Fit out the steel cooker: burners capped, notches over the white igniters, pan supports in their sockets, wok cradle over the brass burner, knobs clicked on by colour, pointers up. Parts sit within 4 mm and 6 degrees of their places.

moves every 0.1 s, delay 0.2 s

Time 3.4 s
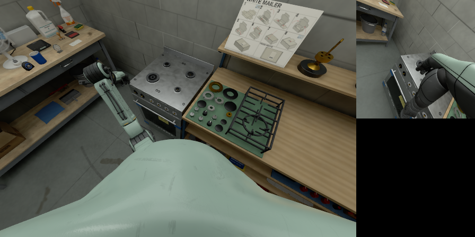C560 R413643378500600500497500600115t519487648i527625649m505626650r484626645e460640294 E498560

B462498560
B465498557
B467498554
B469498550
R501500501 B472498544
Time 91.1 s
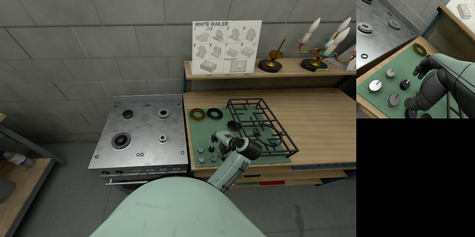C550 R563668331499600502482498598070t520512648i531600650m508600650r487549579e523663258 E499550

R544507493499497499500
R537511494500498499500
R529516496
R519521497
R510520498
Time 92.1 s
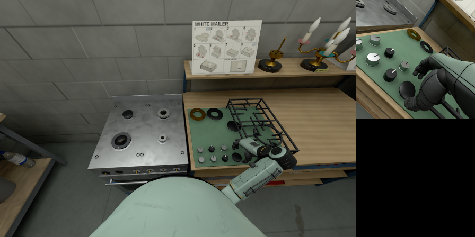C550 R591679327500600502477498597070t520512649i531600650m508600650r487549579e536659259 E499550

R500508502
R500515502
R500518502
R500518501t500503500i500498500m500498500
R500515500t500506500i500494500m500495500
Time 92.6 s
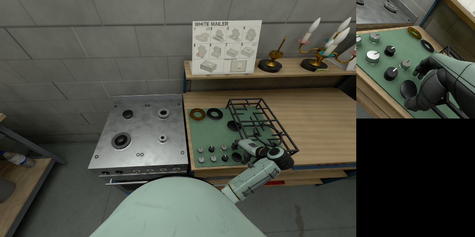C550 R591685328500600501477499597070t520512649i531600650m508600650r487549579e534660259 E499550

R500510500t500509500i500491500m500492500
R500505500t500511500i500490500m500490500
R500503500t499511500i500495500m500494500
R500503501500500500500t499500500i500501500m500495500
Rt500506499i499497499m500498499
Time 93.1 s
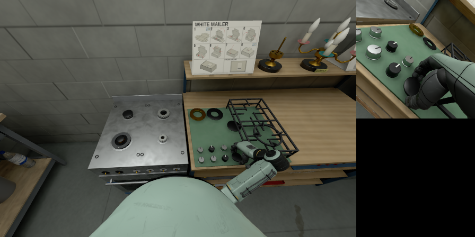C550 R592689328500600501477499597055t520517649i531591650m508591650r487549579e534660259 E499550

Rt501519497i499490498m500492497r500500497
R500501500t502532493i499485497m500488496
R500493500t502535493i499485498m500487497r500500496
R500485501t502535492i498484497m499485496r500500497
R500479501i498483497r500500497
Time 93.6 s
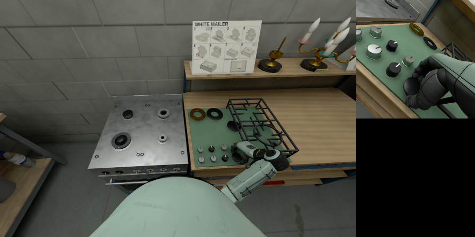C550 R591688328500600500477500597052t520519648i531590649m508589649r487549576e533660259 E499550

R500480500i498482496r500500497
R500487500r500501497
Rr500501497
R500499500
Rr500501497
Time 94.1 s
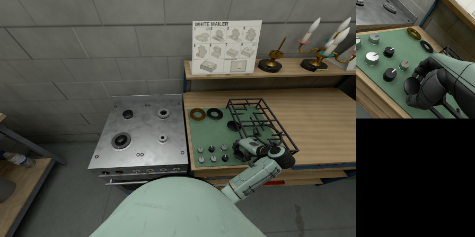C550 R591680328500600501477499597052t519519648i531590650m507589649r487550571e536659260 E499550

R498499500
R489496503
R478492506r500501499
R465490509
R456488511
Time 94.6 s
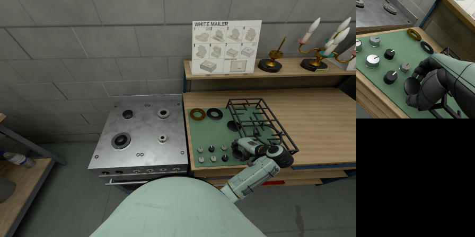C550 R585678330500600501477499597052t519519648i531590650m507589649r487551568e533660260 E499550

R451489512500501500500
R450492513500503501500
R450495514500505501500
R450496514500505501500
R449497513500505501500
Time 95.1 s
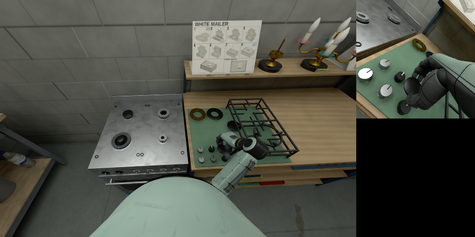C550 R561674336500600501482499598052t519519648i531590650m507589649r487552568e519664257 E499550

R449498513501505500500
R449498513501505500500
R450498513500505501500
R450499514500505501500
R449500513501504500500
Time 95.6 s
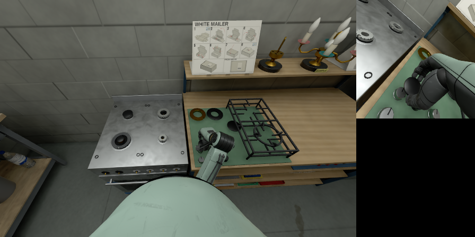C550 R533673343500600500492500600052t519519648i531590650m507589649r487552568e507667252 E499550

R449500513501504500500
R449500513501505501500
R450501514501505501500
R450502513500505501500
R449502514500505501500
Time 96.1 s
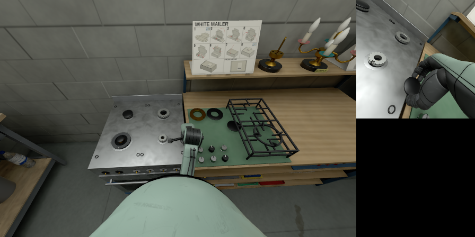C550 R505673350501600501501499600052t519519648i531590650m507589649r487552568e501667251 E499550

R450502513501505500500
R455503511501505500500t504533492
R462503510500505501500
R470505508
R478506506
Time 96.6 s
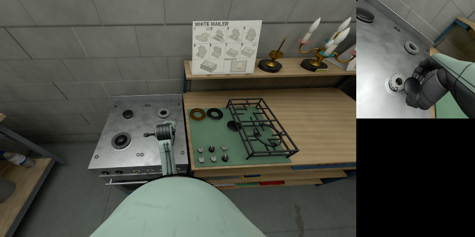C550 R479675357501600501511499599052t520519648i531590650m507589649r487552568e496666257 E499550

R488504503
hold
hold
hold
hold
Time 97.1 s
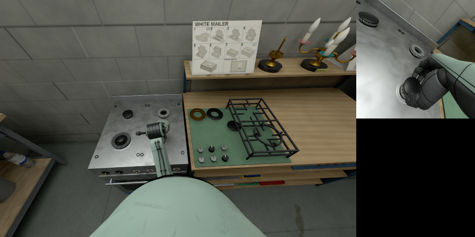C550 R473676358500600501512499599052t520519648i531590650m507589649r487552568e494666258 E499550

R501507500501500500500
R502513501
R502513500
R501509500
R501506500
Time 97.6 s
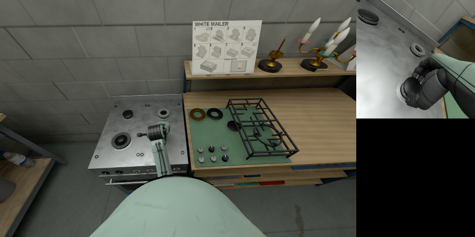C550 R473681359500600502512498599052t520519648i531590650m507589649r487552568e495666255 E499550

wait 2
Rt501525496i498486498m500488497
R500500500t500509499i499495499m500496499
Rt500499500i500501500m500501500
hold
Ri500501500
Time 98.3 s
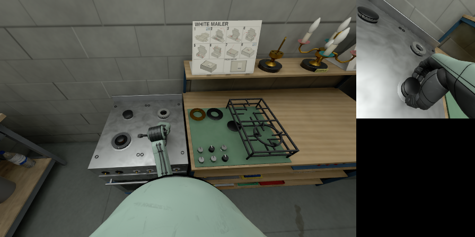C550 R474682359500600502512498599054t520517649i531591650m508590650r487552568e495666255 E499550

R500498500t501500500m500501500
R500490500t500498500i500503500m500503500
R500480501t500495500i500507500m500507500r500499503
R503469504t499494500i500508500m500508500r500498507
R509463508t499497500i500504500r500497508
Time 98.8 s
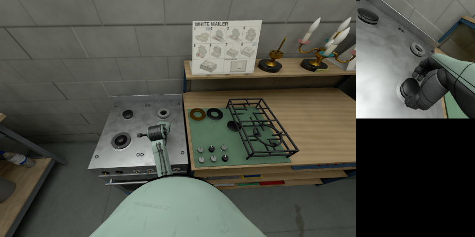C550 R474676359500600502512498599064t521513649i531597650m508596650r487551570e495666257 E499550

R519469516r500498507
R526479523t499501500r500499505
R526487523
R521492518m501500500
R512496510
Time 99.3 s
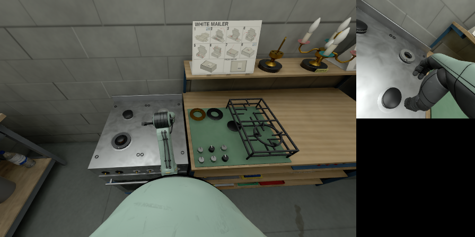C550 R485663369500600502512498599069t519512649i531600650m508600650r487548579e495662271 E499550

R503498503
Rr500500501
hold
Ri500501500
Rt500494501i500509499m500504500r500500501
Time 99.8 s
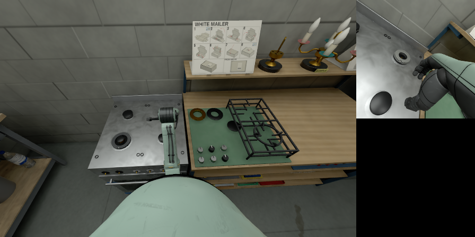C550 R487662370500600502512498599069t519512649i531600650m509600650r487548580e496661274 E499550

Rt499476498i499528493m499519497r499501515
Rt499460491i497544484m498536490r497529546
Rt501458482i496541480m497543482r495582549
Rt500468480i497524486m498535481r498601522
Rt498484486i499512491
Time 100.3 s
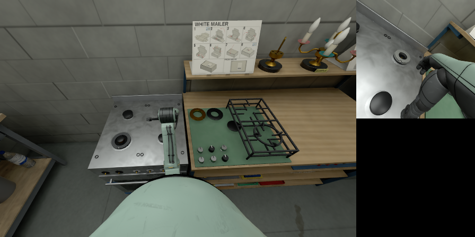C550 R487662370500600502512498599115t519473641i528643635m507636640r483580629e496661274 E499550

Rt500494493m499508494r502526491
Rt501498497r501510494
R502500502t502501500i500497502m500498502r500502500
R512502511500499500500t501505503i500493506m500494506r500498504
R524504521t500508508i500491509m500491509r500492508
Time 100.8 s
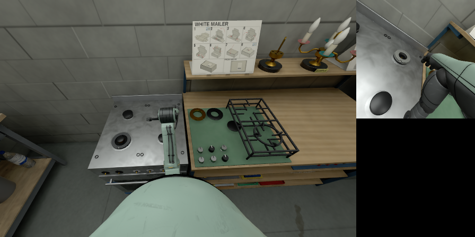C550 R487662371500600502512498599115t519457627i527654627m505655628r484654624e496661274 E499550

R534506530500499500500t500511509i500490509m500490509r500490509
R539507535500498500500t500512509i500489509m500489509r500489509
R541507537501498500500t500511507i500489508m500489508r500489508
R541507537501498500500i500495504m500494504r500495504
R541507536t500504502i500496503m500496503r500496502
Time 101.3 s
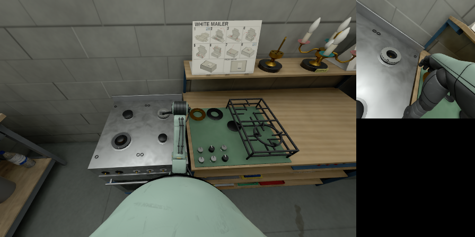C550 R505666387500600501508499600115t520472639i527638641m505639642r484639638e503657285 E499550

R541508536501498499500t500502501
R541509537501498499500t500500501i500498501m500499500
R540510536501498500500t500501499i500494502m500496501
R536512532t500496497i500499500m500499500
R530514527501499500500t500501500i500501499
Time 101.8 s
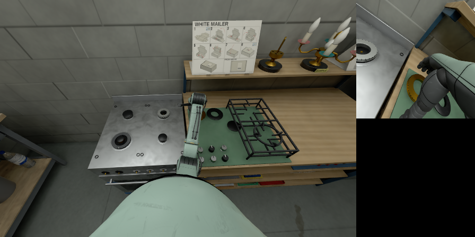C550 R527671407500600500504500600115t520477642i527633644m505635644r484635640e513647299 E499550

R521517520t500507503i500498501m500499500
R514518513t500516506i500493503m500497501
R506513506t500521506i500488504m500494501
Rt500496499i500503499m500502500
R500500500501500499500t500487496i500509497
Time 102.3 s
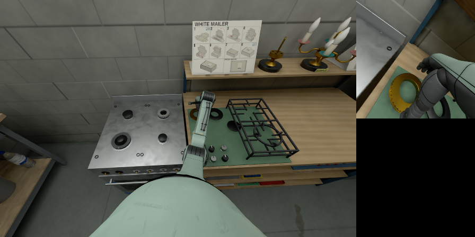C550 R538679416500600500503500600115t519491646i527626647m505631645r484635640e519641305 E499550

hold
R500501500
R501508500
R502515500500499500500
R501518500
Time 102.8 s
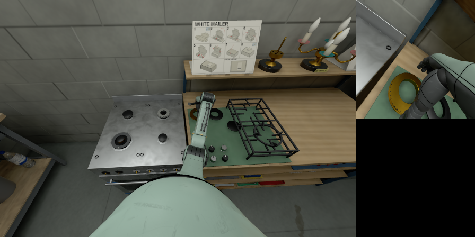C550 R538680417500600501503499600115t519478642i527634644m505634645r484635640e519641305 E499550

R500517500
R500514500
R500510500
R500505500
hold
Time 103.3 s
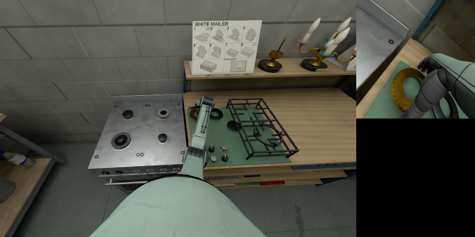C550 R538689417500600501502499600115t519478642i527634644m505634645r484635640e519642304 E499550

hold
Rt500502501i500497502m500498501r500500501
Rt500505503i500493504m500495503r500496503
Rt500508505i500490505m500492505r500493505
Rt500510505i500489504m500490504r500490505
Rt500505502i500489502m500489502r500490503
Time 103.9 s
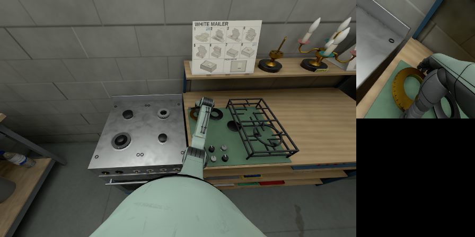C550 R538689417500600501502499600115t519481644i527630647m505631647r484633642e519642304 E499550

Rt501501499i500499500m500497500r500493501
Rt501515504i500496502
Rt500527506i500492503m500498500
R500498500t500533506i500484504m500494501
R500492500t500529505i499482504m500492501
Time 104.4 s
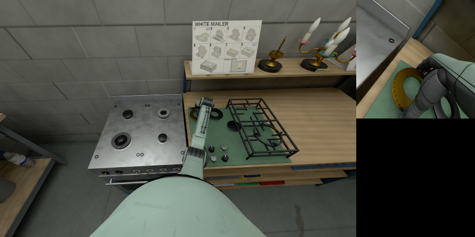C550 R538689417500600501502499600115t519485647i527627648m505625649r484621646e519642304 E499550

R500484501i499480505m500490501
R500478500
R500478499t501527505
R500486500
hold
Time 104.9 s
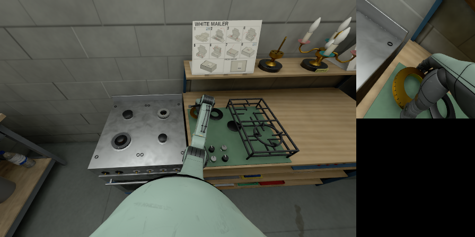C550 R538682416500600501502499600115t519487647i527628648m505626649r484621646e519642304 E499550

hold
R500498500
R498497499
R490494495
R478492490
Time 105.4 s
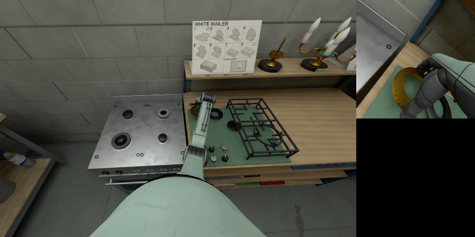C550 R538680417500600501502499600115t519486647i527627648m505625649r484621646e519641305 E499550

R465489484
R456488480500501500500
R452489478500503500500
R450492477500506500500
R450494478499508500500
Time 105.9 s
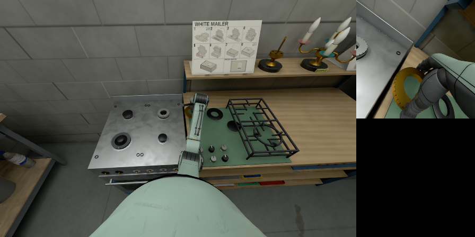C550 R522675409501600502504498600115t519486647i527627648m505625649r484621646e509649297 E499550

R449496478499508500500
R449497477499508500500
R449498477499508500500
R449497477499508500500
R449498477500507500500
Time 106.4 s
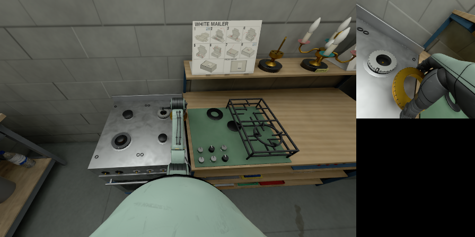C550 R492672395501600502520498598115t519486647i527627648m505625649r484621646e496655288 E499550

R450498478500507500500
R450499477499508500500
R449499477499508501500
R449499478499507501500
R450499478499507500500t501527505
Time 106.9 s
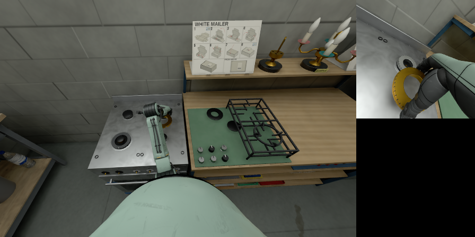C550 R467672384501600502533498594115t519486647i527627648m505625649r484621646e484657281 E499550

R450500478500508500500
R450501477500508500500
R450501477499507500500
R450501478499507501500
R450502478500508501500
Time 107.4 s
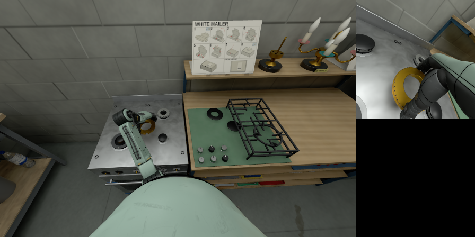C550 R439672371502600502547497588115t519486647i527627648m505625649r484621646e470655279 E499550

R451502478500509500500
R453503478499509500500
R459504481499507501500
R467506485500505501500
R477510490
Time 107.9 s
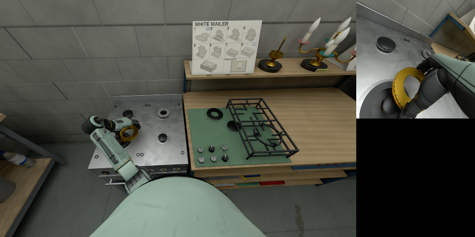C550 R412674359502600501561498579115t519486647i527627648m505625649r484621646e455648278 E499550

R484513493
R491509496t500526505
hold
R501499500
hold
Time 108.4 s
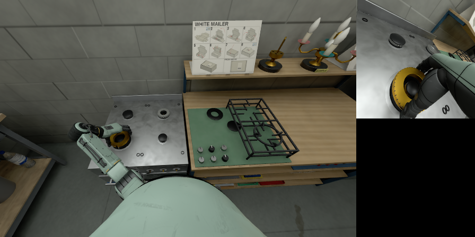C550 R402680355501600501563498577115t519486647i527627648m505625649r484621646e451647277 E499550

hold
hold
R501506501499500500500
R502512501
R502513500
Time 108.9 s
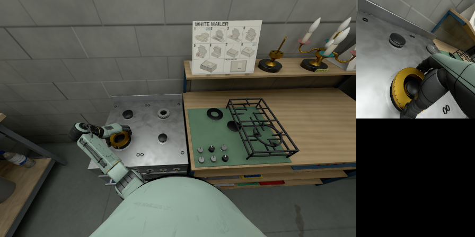C550 R403680355501600501563498577115t519486647i527627648m505625649r484621646e451647277 E499550

R501510500
hold
R500501499
hold
R500501500
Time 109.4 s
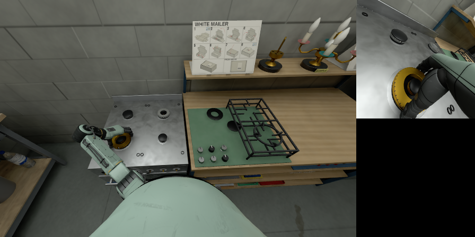C550 R403685355501600500563499577115t519485647i527627648m505625649r484621646e452648277 E499550

Rt500519504i499486504m500493501
R500501500t500506502i500495502m500498501
Rt500499500i500500499m500501500
Rr500501500
Rt500501500i500501499m500501500r500502500
Rt500501500i500502499m500502500r500502500
Rt500499499i500508496m500504498r500504500
Rt501496496i500512493m500508495r500509497
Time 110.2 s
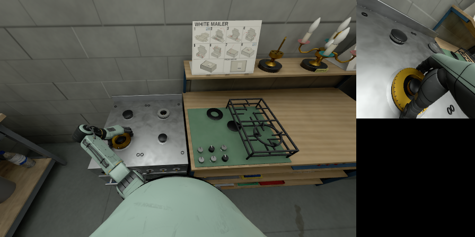C550 R403685355501600501563499577115t518481645i527627648m505626650r484623646e452648277 E499550

Rt501493494i500508493m500508495r500511495
Rt501496497i500504495m500505497
Rt500499499i500499500
Rt502502501
Rt502502501
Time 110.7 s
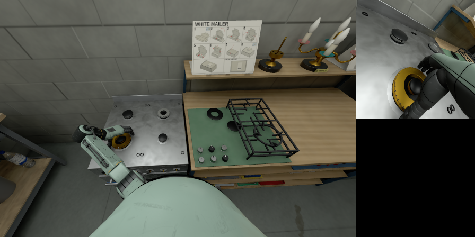C550 R403685355501600500563499577115t520476641i527636642m505635645r484635641e452648276 E499550

Rt500501500
R500498500
R500490500
R501480500t499500500
R505469502
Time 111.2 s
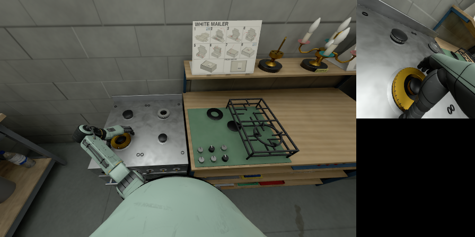C550 R403685355501600500563499577115t520478642i527634643m505635645r484635641e452648277 E499550

R511464504
R523469509
R533479512
R534488512
R526492510
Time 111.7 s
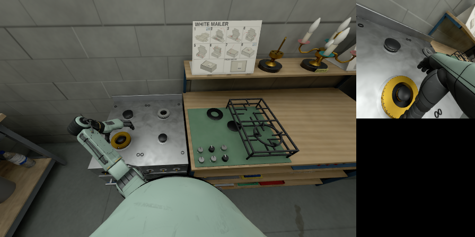C550 R412668359501600501563499578115t519478642i527634643m505635645r484635641e454647280 E499550

R514496505
R504499501
hold
hold
Ri500499501m500498500
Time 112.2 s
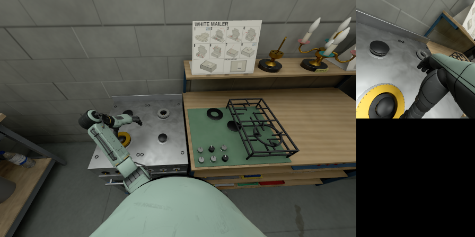C550 R420666361501600500563499577115t519478642i527634643m505635645r484635641e458648281 E499550

Rt500502502i498497502m500480501r500491502
Rt500505504i495494504m500446490r500452498
Rt500508505i494492504m502430464r501425473
Rt500508503i495493503m503446449r502431447
Rm503474460r501465446
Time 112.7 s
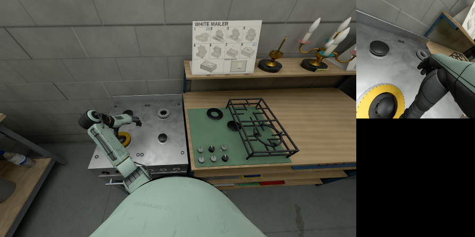C550 R420666361501600500563499577103t519482646i522629647m505578631r485583636e457648281 E499550

hold
Rm500498493r501498492
Rr501500496
Rt500502501i500499500
R510500503t500509501i500496501
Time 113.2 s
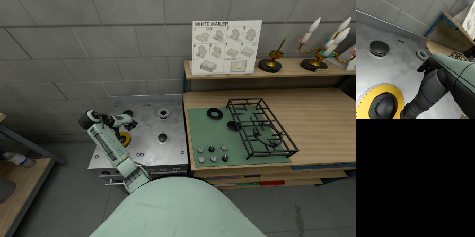C550 R420666361501600500563499577082t519487647i520624649m508553590r486548583e457648281 E499550

R525501508t501512501i500494501
R539502512t500513501i499494500
R548502515t500511500i500494499
R553502516t500511500
R553502516t500510497
